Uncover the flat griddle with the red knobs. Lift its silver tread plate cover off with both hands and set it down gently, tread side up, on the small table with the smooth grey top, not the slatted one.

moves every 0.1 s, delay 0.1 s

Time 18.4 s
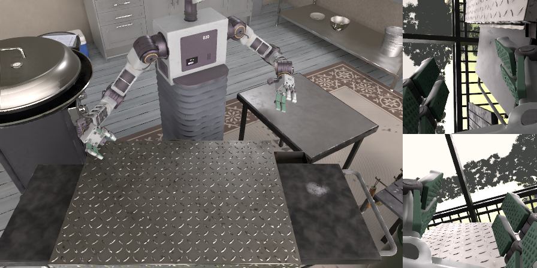C543 R402704452556471422446558439071e379750593 L596715532490522403464590524069e608734683

R448525469523500479500 L475516486493500489500
R452527467523500480500 L476516486493500489497
R455529466523500480500 L477517486492500489500
R459531467522501481500 L479518486492500489500
R465530469520501482500 L482516487492499490500
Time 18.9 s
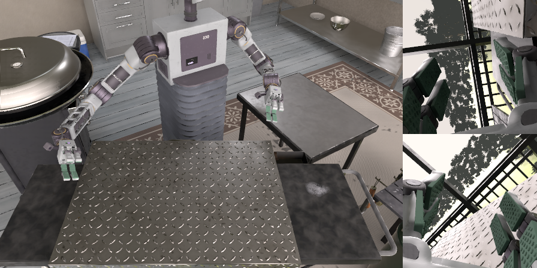C543 R376717434548485414474592470067e366738584 L583723523493511401484598512066e596748676

R471526473518502485497 L485514490493499491500
R477522477515502487497 L489512493494499493500
R484517483512501490500 L493509495495499494500
R489513488508501493500 L495507497497499496500
R493508493505501496500 L497504498498499497500
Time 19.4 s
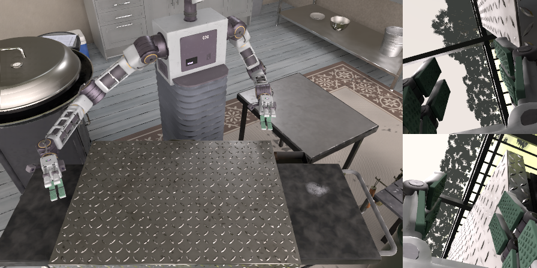C543 R363730421545498411499600498064e361726570 L576730518496501400499600501066e584757672

R497504497
R500501500 L500501501
hold
hold
hold
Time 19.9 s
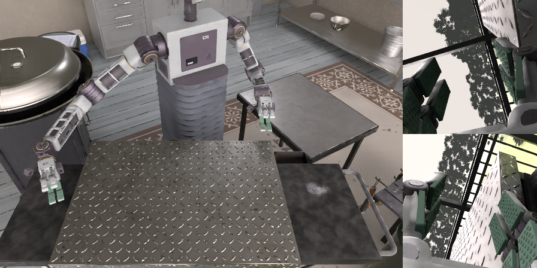C543 R362731420544500410500600500064e360726569 L575730517497500400501600500066e583757672

hold
R501499503 L501501502
L501501503
R501500502
hold
hold
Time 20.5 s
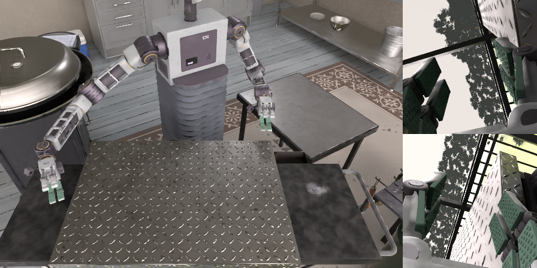C543 R362731420544500410500600500064e360726570 L575730518496500400501600500066e583757672

hold
R501503502e498500499 L501505501e502503498
R501511502e498507499 L501512501e502511498
R500520502e499517498 L500521501e501519498
R500526501e501523498 L500526501e500523499
R500525501e501522498 L500526501e500522499
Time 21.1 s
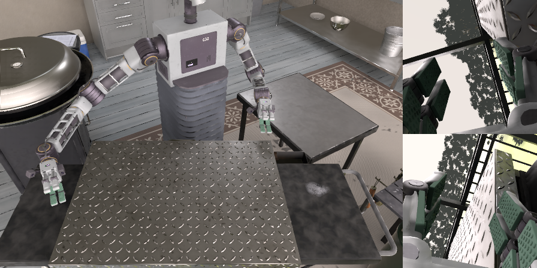C543 R362735420544500410500600500064e360729570 L575735518497501400500600501066e584761672

R500522501500500500500e500520498 L500523502e500521499
R500519501e499519498 L500521502e500521498
R501518501e499519499 L501520502e501521497
R501516502e498518499 L501517501e502521496
Re497511500 L500509501e503515496
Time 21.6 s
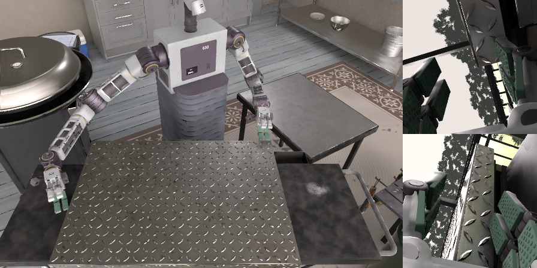C543 R362747420544500410500600500064e361741569 L575747518496500400501600500066e583772673

R500501501
hold
hold
L501502501
hold
